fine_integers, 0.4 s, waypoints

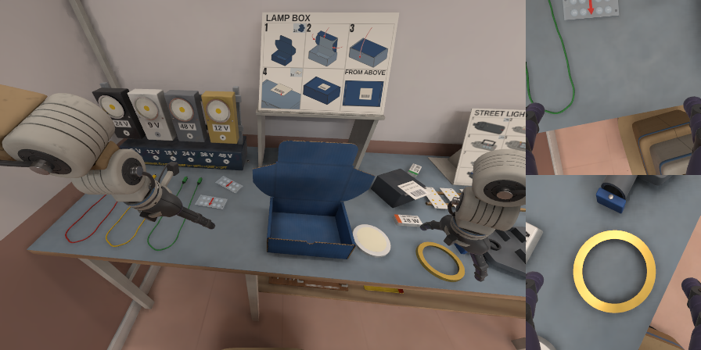R 368 -500 872, 13 -39 -91, -94 -33 0, 126, tips 0 -74 146, 0 74 147. L 400 200 963, 33 -8 -94, -25 -97 0, 126, tips 0 75 146, 0 -74 147. Base. Head 0 41. Camera 106 -1 1369, 75 0 -66, 0 -100 0
36775,-50013,87196,23211,-16516,5016,12610,0,-7426,14611,0,7356,14673,40019,20007,96339,30290,-3770,5355,12610,0,7455,14602,0,-7401,14657,0,0,0,15,7197

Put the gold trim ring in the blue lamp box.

36746,-50765,81017,23230,-16520,5039,12610,0,-7344,14609,0,7269,14671,40046,20008,96368,30284,-3766,5354,12610,0,7455,14602,0,-7401,14657,0,0,0,9,7199
